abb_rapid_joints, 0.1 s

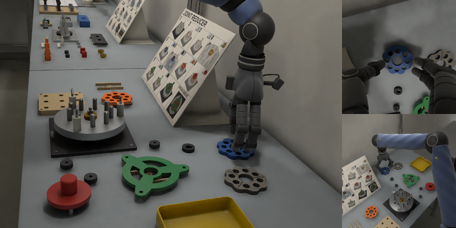R joints -36 137 9 78 -61 43 -128, 770 -726 45, -1 -1 -100, -55 -83 1, 69, tips 0 -46 175, 15 45 176, -15 45 176. Torso joints 410. Base. Camera 140 -1259 450, 56 72 -41, 81 -58 8
MoveAbsJ [-35.8,136.9,8.5,77.5,-61.1,42.6,-128.4], vmax, fine, tool0;
g_MoveTo 68.8;
Set_thumb [0.0,-46.3,174.6];
Set_index [15.2,45.0,176.2];
Set_middle [-15.2,45.0,176.0];
Set_torso [410.4];
Set_base [0.0,0.0,0.0];

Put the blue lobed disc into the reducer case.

MoveAbsJ [-36.3,136.5,8.7,78.0,-60.3,41.9,-127.7], vmax, fine, tool0;
g_MoveTo 69.0;
Set_thumb [0.0,-46.4,174.6];
Set_index [15.2,45.7,176.4];
Set_middle [-15.2,45.1,175.9];
Set_base [0.0,0.1,0.0];
